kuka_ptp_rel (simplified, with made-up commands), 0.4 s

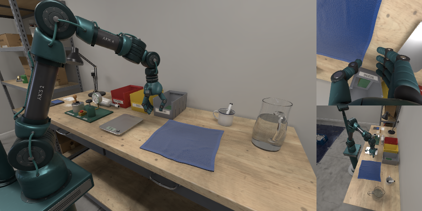R joints 28 16 102 0 57 -140, 480 -246 132, 8 -4 -100, -36 93 -7, 36, tips 0 -28 144, 35 26 147, 12 26 147, -12 26 146, -35 26 146. Camera -130 -651 423, 79 50 -35, 53 -85 -2

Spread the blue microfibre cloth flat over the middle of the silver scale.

PTP_REL {A1 6.78, A2 -2.90, A3 11.21, A4 0.46, A5 -5.09, A6 -15.57}
GRIP(36.3)
SET_thumb({thumb_x 0.0, thumb_y 0.8, thumb_z -0.5})
SET_index({index_x 0.0, index_y 0.7, index_z -0.2})
SET_middle({middle_x 0.0, middle_y 0.7, middle_z 0.0})
SET_ring({ring_x 0.0, ring_y -2.3, ring_z 0.0})
SET_little({little_x 0.0, little_y -2.3, little_z 0.0})
